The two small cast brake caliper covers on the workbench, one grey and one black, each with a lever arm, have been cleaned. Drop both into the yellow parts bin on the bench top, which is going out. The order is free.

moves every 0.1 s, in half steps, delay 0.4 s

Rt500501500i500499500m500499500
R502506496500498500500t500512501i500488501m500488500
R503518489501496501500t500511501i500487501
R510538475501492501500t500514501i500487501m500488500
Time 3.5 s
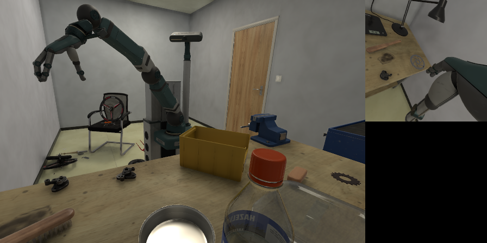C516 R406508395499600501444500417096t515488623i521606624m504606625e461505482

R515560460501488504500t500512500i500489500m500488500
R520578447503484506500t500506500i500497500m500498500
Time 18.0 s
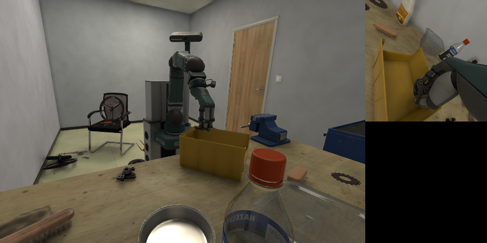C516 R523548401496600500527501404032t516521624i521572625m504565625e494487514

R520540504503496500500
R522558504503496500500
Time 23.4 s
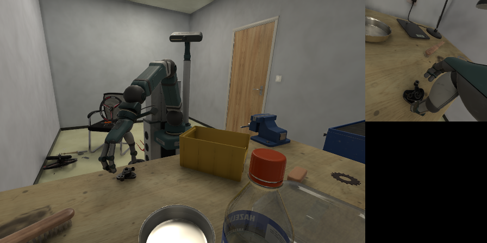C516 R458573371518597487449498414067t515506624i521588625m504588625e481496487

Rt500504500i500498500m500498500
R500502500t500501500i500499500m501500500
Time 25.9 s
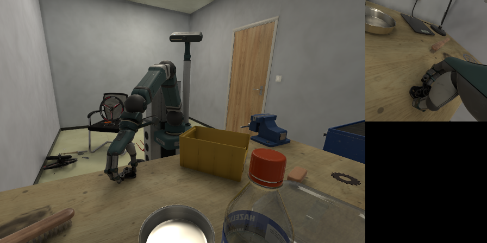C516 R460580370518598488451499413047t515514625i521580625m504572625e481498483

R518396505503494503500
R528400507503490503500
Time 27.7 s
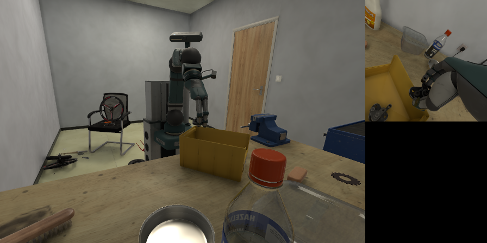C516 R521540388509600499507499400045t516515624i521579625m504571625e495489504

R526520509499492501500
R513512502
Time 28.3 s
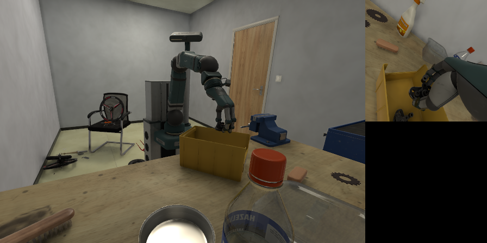C516 R539546394504600499527498404045t516515625i521579625m504571625e498489505

R506508500501498501500
R510520502501496501500
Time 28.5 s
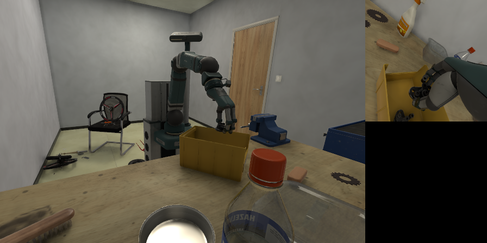C516 R540547394504600499527498404045t516515625i521579625m504571625e498489505

R513542502500494503500
R514562504500494503500
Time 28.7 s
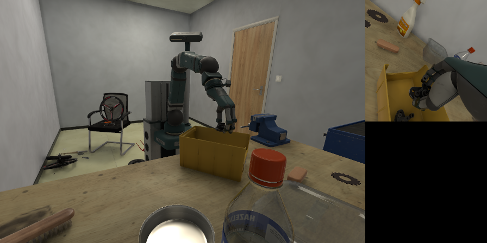C516 R540546394504600499527498404045t516515625i521579625m504571625e498489505

R513576502
R510582502500498500500
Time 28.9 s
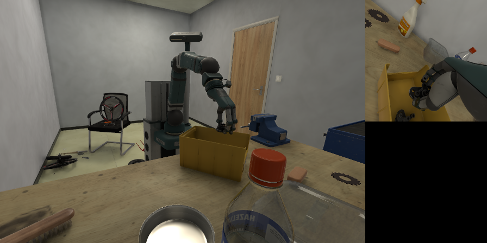C516 R541548394503600500528499404045t516515625i521579625m504571625e498489505

R507574502
R504562502501500499500
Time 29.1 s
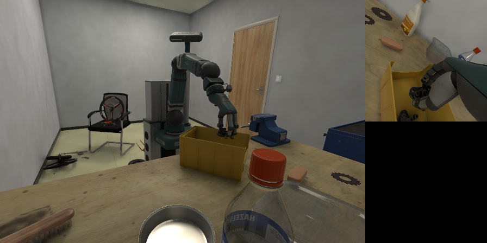C516 R542553394502600500531499405045t516515625i521579625m504571625e499489504

R503550500504502499500
R501540499503504497500t500509499i500494499m500497499
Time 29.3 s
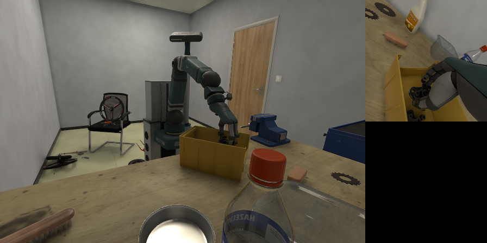C516 R543562395502600500532499405045t516515625i521579625m504571625e500490502

R500528500t500503500i500498500m500499500
R499516501t500499500i500501500m500501500
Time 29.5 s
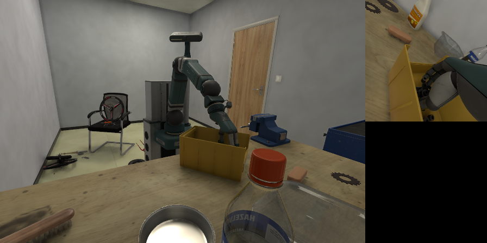C516 R544570395502600500532499405045t516515625i521579625m504571625e500491501

Rt500497500i500503500m500503500
R500500500t500495500i500505500m500505500
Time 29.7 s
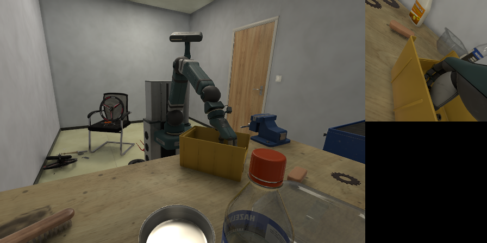C516 R544575395503600501531500405045t516515625i521579625m504571625e501491498

Rt500492500i500509500m500515500
Rt500495500i500506500m500512500
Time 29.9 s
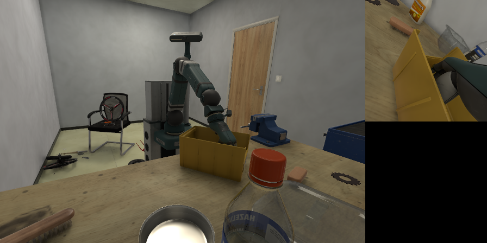C516 R544578395503600501530500405046t515514625i521580625m504571625e502492497

Rt500498500i500501500
R500498500
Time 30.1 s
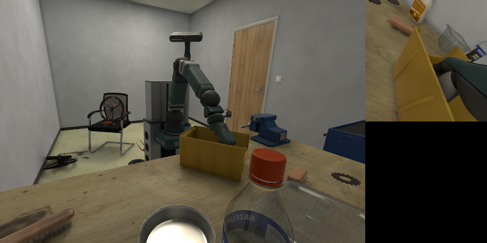C516 R544578395503600501530500405050t515513625i521582625m504573625e502492497

R499488501
R496472501500496503500i500499500
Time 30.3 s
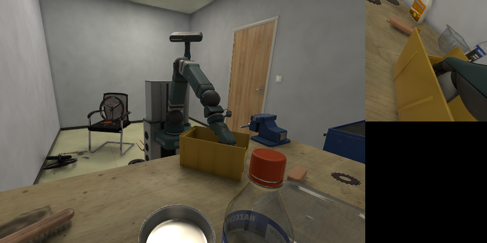C516 R544578395503600501530500405061t515508625i521587625m504581626e502492497

R494448500495490507500
R496428498494488508500
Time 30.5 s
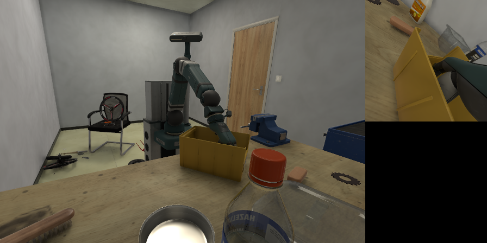C516 R544578395503600501530500405064t515507625i521587625m504586626e502492497

R502412496497490505500
R507404493t500493500i500507500m500508500
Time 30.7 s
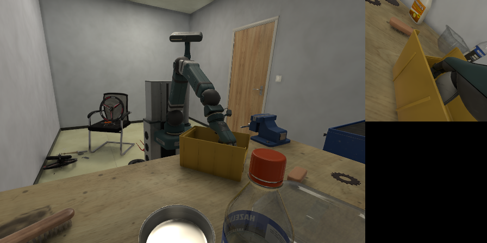C516 R544576395503600501530500405064t515507625i521586625m504586625e502492498

R506410495504506496500t500481499i500516500m500520500
R500420500506514492500t500481499i500516500m500519500
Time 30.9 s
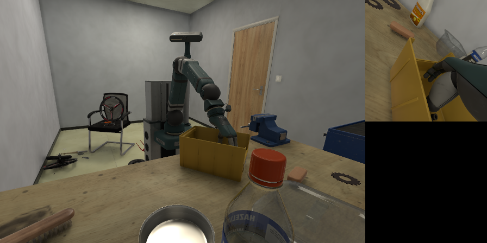C516 R543570395500600499534499406063t515507625i521586625m504586625e501491499

R498428504505512493500
R500438506502506496500i500505499
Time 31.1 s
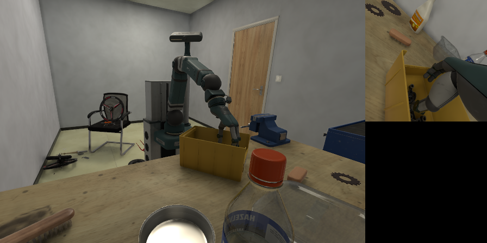C516 R544560394498600498537499407064t515507625i521586625m504586625e500490501

R501458504
R500476500
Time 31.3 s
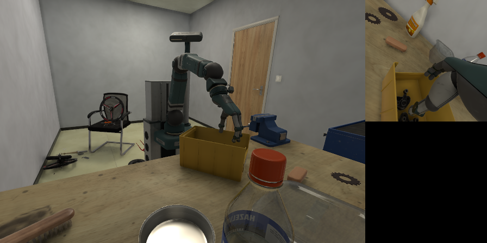C516 R544550394501600500534500406088t515495625i521598626m504599626e500490502

R500488500
hold
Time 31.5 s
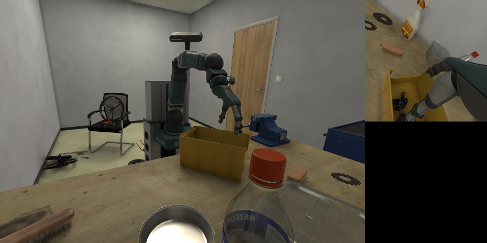C516 R544543395503600502531501405096t515488623i521603625m504606626e500490503

hold
hold
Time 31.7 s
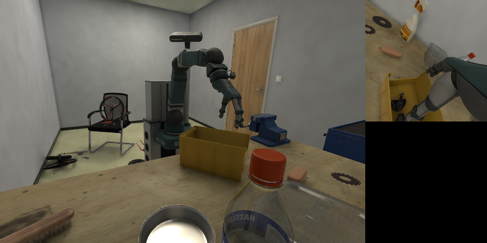C516 R544539395503600501530500405096t515488623i521605624m504606626e499490504

hold
hold
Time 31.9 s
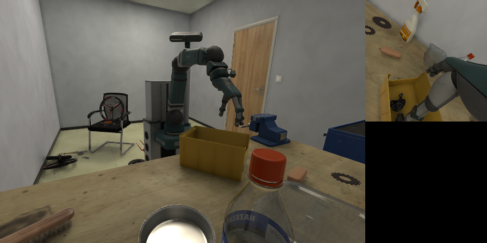C516 R544538395503600502530501405096t515488623i521606624m504606626e499490504

hold
hold
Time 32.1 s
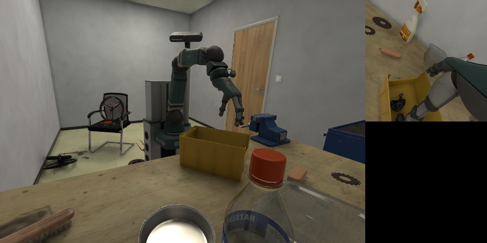C516 R544538395503600502530501405096t515488623i521606624m504606626e499490504

hold
hold
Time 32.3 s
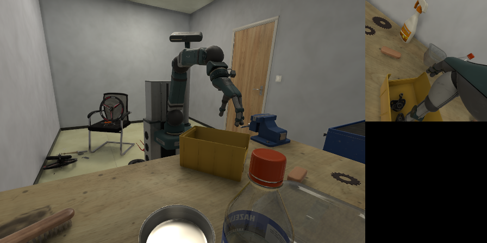C516 R544538395503600502530500405096t515488623i521606624m504606626e499490504

hold
hold
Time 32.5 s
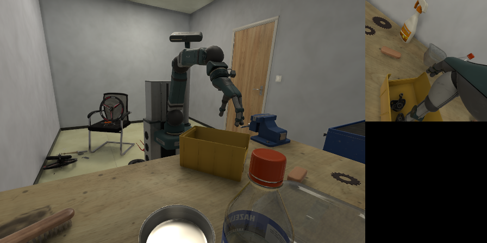C516 R544538395503600502530500405096t515488623i521606624m504606626e499490504

done
